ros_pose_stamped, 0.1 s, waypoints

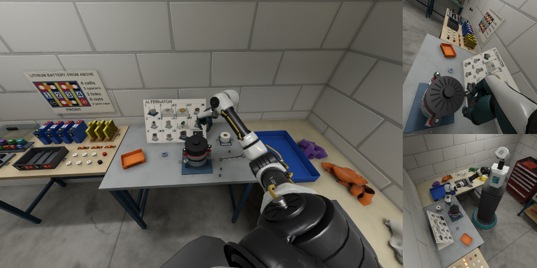R 525 -426 241, 1 0 -100, 90 44 0, 8, tips 15 30 124, 15 64 125, 6 43 75, -10 40 66, -21 39 59. Base. Head -37 41. Camera 59 -56 733, 60 -45 -66, -60 -80 0
pose: {position: {x: 0.5250, y: -0.4265, z: 0.2412}, orientation: {x: 0.528, y: 0.850, z: 0.001, w: 0.003}}
gripper: {position: 0.0082}
thumb: {thumb_x: 0.0152, thumb_y: 0.0303, thumb_z: 0.1242}
index: {index_x: 0.0152, index_y: 0.0637, index_z: 0.1253}
middle: {middle_x: 0.0061, middle_y: 0.0432, middle_z: 0.0747}
ring: {ring_x: -0.0095, ring_y: 0.0404, ring_z: 0.0659}
little: {little_x: -0.0212, little_y: 0.0390, little_z: 0.0595}
base: {forward: 0.0000, left: 0.0000, turn_left: 0.000}
head: {pan: -0.647, tilt: 0.722}

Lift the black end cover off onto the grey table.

pose: {position: {x: 0.5280, y: -0.4227, z: 0.2446}, orientation: {x: 0.529, y: 0.849, z: 0.001, w: 0.001}}
gripper: {position: 0.0085}
thumb: {thumb_x: 0.0153, thumb_y: 0.0301, thumb_z: 0.1242}
index: {index_x: 0.0149, index_y: 0.0641, index_z: 0.1253}
middle: {middle_x: 0.0062, middle_y: 0.0433, middle_z: 0.0738}
ring: {ring_x: -0.0095, ring_y: 0.0404, ring_z: 0.0660}
little: {little_x: -0.0216, little_y: 0.0388, little_z: 0.0586}
base: {forward: -0.0004, left: -0.0005, turn_left: 0.001}
